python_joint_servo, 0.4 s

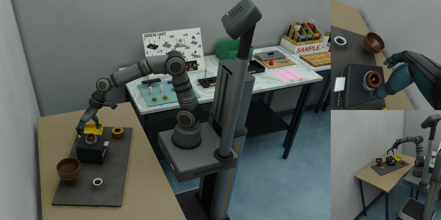R joints 44 11 28 105 28 39 -57, 508 -64 170, 0 1 -100, 93 37 0, 67, tips 13 -1 105, 20 78 105, 5 79 105. Torso joints 509. Base. Camera 590 1037 1063, -30 -75 -59, -94 35 3
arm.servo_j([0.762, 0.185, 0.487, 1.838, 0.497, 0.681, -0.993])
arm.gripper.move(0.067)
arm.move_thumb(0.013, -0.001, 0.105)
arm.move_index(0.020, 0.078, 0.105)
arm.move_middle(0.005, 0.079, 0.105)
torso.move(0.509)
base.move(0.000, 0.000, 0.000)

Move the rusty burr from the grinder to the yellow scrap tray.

arm.servo_j([0.760, 0.228, 0.495, 1.897, 0.521, 0.580, -1.054])
arm.gripper.move(0.053)
arm.move_thumb(0.013, 0.007, 0.105)
arm.move_index(0.020, 0.072, 0.105)
arm.move_middle(0.005, 0.072, 0.105)
